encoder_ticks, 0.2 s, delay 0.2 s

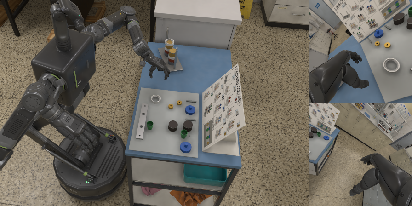R joints 121 88 -61 119 -81 107 -148, 301 -400 427, 0 0 -100, 100 0 0, 96, tips 15 -12 123, 21 106 124, 4 106 125, -13 107 122, -28 104 102. L joints 42 78 -51 138 39 -78 76, 380 312 112, 1 0 -100, -97 -26 -1, 69, tips 15 -4 125, 24 -89 126, 6 -88 125, -10 -40 66, -21 -39 59. Torso joints 258. Base. Camera 708 -855 1283, -18 63 -76, 95 32 3
3427,3055,1355,3404,1130,3266,363,96,15,-12,123,21,106,124,4,106,125,-13,107,122,-28,104,102,2524,2936,1472,3616,2489,1162,2910,69,15,-4,125,24,-89,126,6,-88,125,-10,-40,66,-21,-39,59,258,0,0,2048

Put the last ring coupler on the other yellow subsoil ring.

3427,3055,1354,3405,1130,3265,363,96,15,-12,123,21,106,124,4,106,125,-13,107,122,-28,104,102,2552,2737,1404,3592,2388,1042,2904,69,15,-4,125,24,-89,125,6,-88,125,-10,-40,66,-21,-39,59,258,0,0,2048
